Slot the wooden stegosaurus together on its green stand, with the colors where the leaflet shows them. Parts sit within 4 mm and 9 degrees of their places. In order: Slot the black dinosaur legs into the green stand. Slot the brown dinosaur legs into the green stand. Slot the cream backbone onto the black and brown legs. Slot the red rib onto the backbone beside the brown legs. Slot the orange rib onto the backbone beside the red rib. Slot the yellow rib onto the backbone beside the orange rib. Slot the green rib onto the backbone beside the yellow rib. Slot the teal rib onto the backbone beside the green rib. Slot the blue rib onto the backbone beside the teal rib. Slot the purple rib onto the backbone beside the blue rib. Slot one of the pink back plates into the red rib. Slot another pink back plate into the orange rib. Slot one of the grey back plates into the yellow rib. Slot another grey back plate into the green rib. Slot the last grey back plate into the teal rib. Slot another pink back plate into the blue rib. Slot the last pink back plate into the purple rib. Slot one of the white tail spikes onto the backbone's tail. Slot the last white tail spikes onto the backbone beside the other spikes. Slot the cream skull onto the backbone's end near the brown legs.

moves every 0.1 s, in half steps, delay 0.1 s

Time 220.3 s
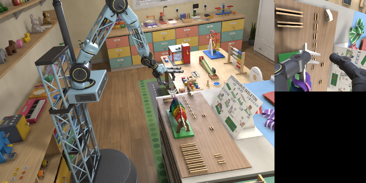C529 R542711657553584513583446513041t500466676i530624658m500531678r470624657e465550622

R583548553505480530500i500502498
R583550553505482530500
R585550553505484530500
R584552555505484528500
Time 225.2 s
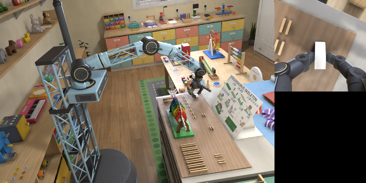C529 R593759675494596526591495540017t500478676i530621661m500518678r470623658e504626638

R500484500t500529485i500493505m500457474r500492506
R500456498t500530485i500494504m500456474r500492506
R496422491500494500500t500529486i500497502r500492506
R493400479500486502500i500499500r500492505
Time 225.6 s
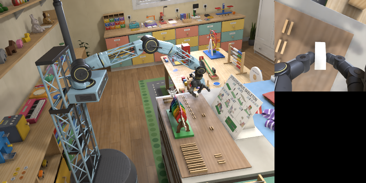C529 R593752675494596526591495541015t500479675i530607671m500518678r470613666e503620638

R487400464499476504500r500492505e489434482
R482418447498468507500r500492505e492450477
R478440437498462509500i500504497r500492505e498470474
R477458434498460509500r500492505
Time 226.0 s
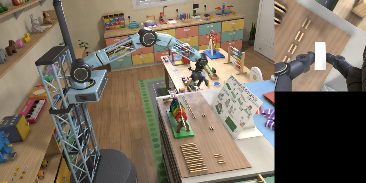C529 R590735666486596523581497559015t500479675i530602674m500518678r470603672e501608633

R477468434496458509500
R475470434496458507500
R476472436496458507500
R476470436494460508500
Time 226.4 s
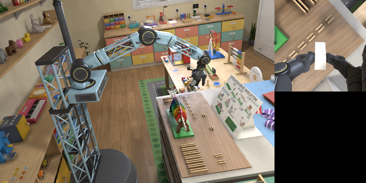C529 R585729653477596516561502579015t500479675i530602674m500518678r470598676e501604628

R478470436494460508500r500501499
R476470436494458508500
R476472436493458506500
R476470436493458506500r500498501
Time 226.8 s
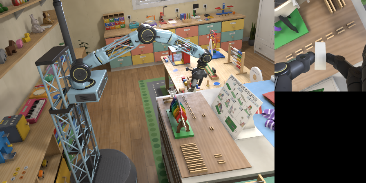C529 R580723640470595504536507593015t500479675i530602674m500518678r470598675e500600625

R476470436493460504500
R476470436491460504500
R474470436491460504500
R474470438491458504500
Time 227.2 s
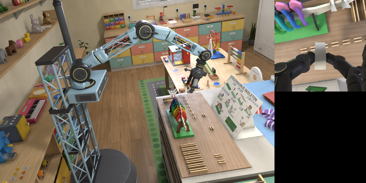C529 R575717627468594491509512599015t500479675i530602674m500518678r470596676e497593623

R476470436492458502500
R474470436492460502500e474452502
R474470436492460500500
R474470438490460500500
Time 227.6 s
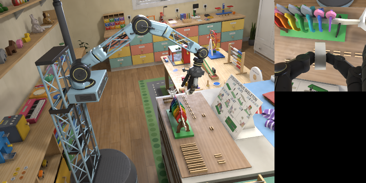C529 R570711614472593478481517597015t500479675i530602674m500518678r470596676e492583623

R474470436492460500500
R474470436492460500500
R474470436492460500500
R474470436491460498500
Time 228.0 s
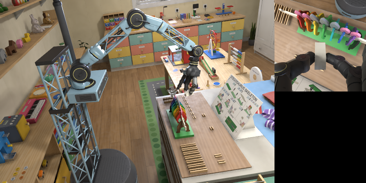C529 R565705601480592466455522586015t500479675i530602674m500518678r470596676e486572621

R474470436491460498500
R472470437493460496500
R472470437493460496500
R472470437493460496500
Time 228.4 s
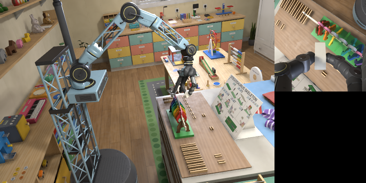C529 R560699588493590458433527569015t500479675i530602674m500518678r470596676e477560617

R473470435493460496500
R473470435493460496500
R471470435495462495500
R471470435495462495500
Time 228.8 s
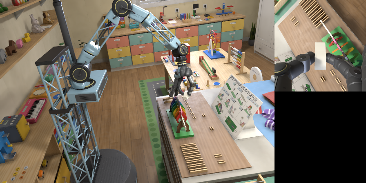C529 R555693575508588454417532546015t500479675i530602674m500518678r470596676e467550613

R473470435495460495500
R473472433494460493500
R473478435496460493500
R471484433496462493500
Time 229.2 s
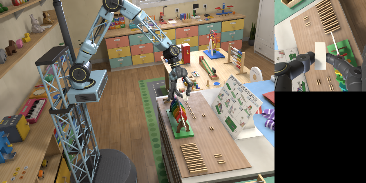C529 R550687562525586455409537521015t500479675i530602674m500518678r470596676e456542608

R473498433498462492500e470480487
R473514433498460492500e488492503
R478526446499466494500
R486534468500480498500
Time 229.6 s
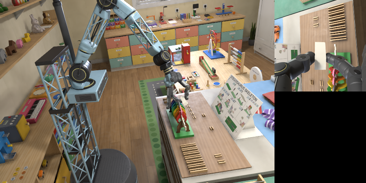C529 R545689549539584463409541496015t500479675i530602674m500518678r470596676e453540607

R492538485500490498500
R496536491500494498500
R496536491500494498500e552552586
R497534488498496499500e547548563
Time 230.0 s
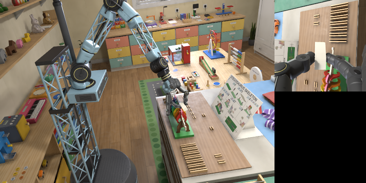C529 R543697547542584466410542490015t500479675i530602674m500518678r470596676e462548621

R497546488498496499500e550554549
R499574496e565572546
R500598500e576588541
R502598500500500500500e574594539
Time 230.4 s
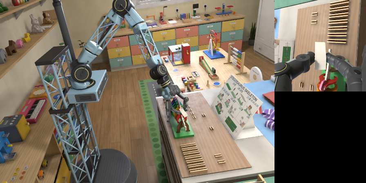C529 R543710546543583466410542488015t500479675i530602674m500518678r470596676e475561629

R500582498e561586538
R498558500e544568534
R498536500e526546531
R498516500e513524517
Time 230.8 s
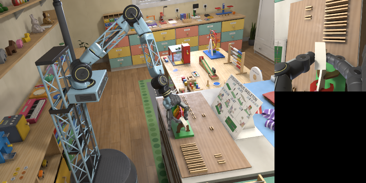C529 R543723545543583466410542488015t500479675i530602674m500518678r470596676e484575636

Re503508505
hold
hold
R498506499500502502500
R495512497502504501500
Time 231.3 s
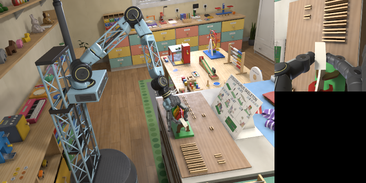C529 R543724545543583466410542488015t500479675i530602674m500518678r470596676e485576636

R497514497
R500512498500502500500
R502508501
hold
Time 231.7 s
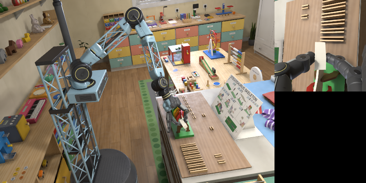C529 R542726545542584466410541490015t500479675i530602674m500518678r470596676e486578636

R506500500500500502500
R508498500501500504500
R508500500500502508500
R508498500499502513500
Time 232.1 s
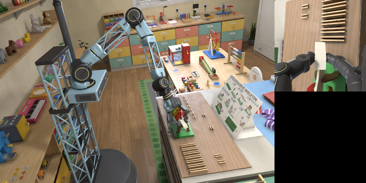C529 R544727545541585466409540491015t500479675i530602674m500518678r470596676e486576633

R509498502500502515500
R508496500500502515500
R506498499500502515500
R506496500499502513500
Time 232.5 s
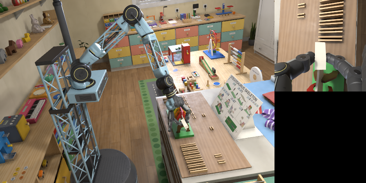C529 R545727545532588464405531492015t500479675i530602674m500518678r470596676e483568617

R506496499499502513500
R506496500499500513500
R508496498500500515500
R506498500501502514500
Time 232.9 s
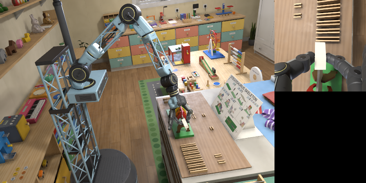C529 R546726545523590463403522492015t500479675i530602674m500518678r470596676e480563599

R509498502501504518500
R509500502500504523500
R509502502500502525500e504522435
R506504500500502525500e510526450
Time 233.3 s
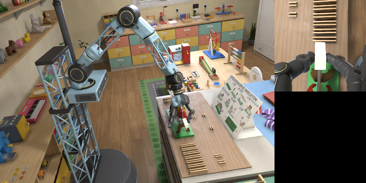C529 R547726545510592462400508494015t500479675i530602674m500518678r470596676e480565585

R502504501499502521500
R500504502500502516500
hold
hold
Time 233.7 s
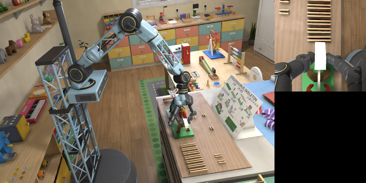C529 R548727546497592461400495496015t500479675i530602674m500518678r470596676e482569580

R500500500
hold
hold
R500500498502500500500
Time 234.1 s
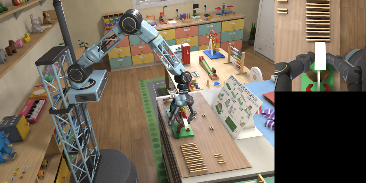C529 R548727545497592462400495496015t500479675i530602674m500518678r470596676e482569580

R501500498504500501500
R501502496508500500500
R501504496508500500500
R501504496508500500500
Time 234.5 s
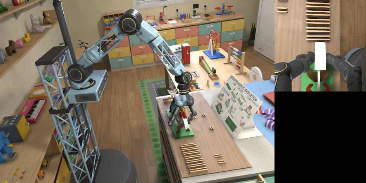C529 R548727545497594465400495496015t500479675i530602674m500518678r470596676e481569576

R500504498506500500500
R499506496508500500500
R499506496508500500500
R500506494508502500500
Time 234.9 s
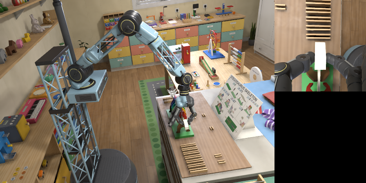C529 R548728545496595470400495495015t500479675i530602674m500518678r470596676e480570572

R500506498508500500500e494508467
R500506498e493508465
R500506498e495508472
R500506500e498508484
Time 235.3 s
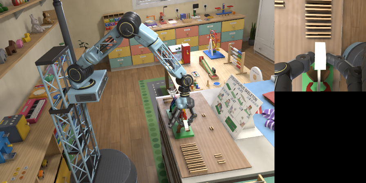C529 R548729544496596474400495495015t500479675i530602674m500518678r470596676e479572566

R499506502
R498506500
R500506498
R500506500
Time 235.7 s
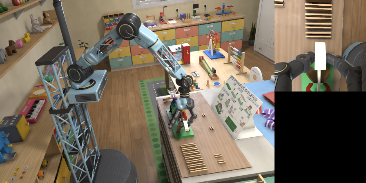C529 R548731544496596474400495495015t500479675i530602674m500518678r470596676e479573565

R500506500
R500506500
hold
R500502500
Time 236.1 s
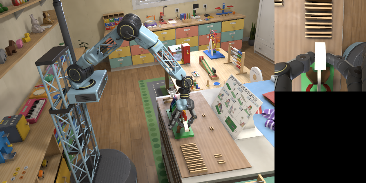C529 R548732544496596474400495495015t500479675i530602674m500518678r470596676e480573565

hold
hold
Rt500515494i500503498m500475489
Rt500501500i500501500m500499500
Rt500499500m500501500
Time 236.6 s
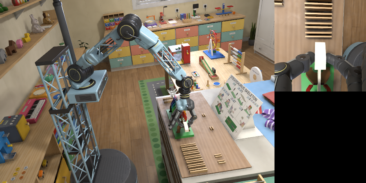C529 R548732544496596474400495495017t500478675i530601675m500519678r470596676e480574565

Ri500501499
Rt500499499m500499499
Rm500500499r500502499
Rt500496500i500505497m500504500r500505497
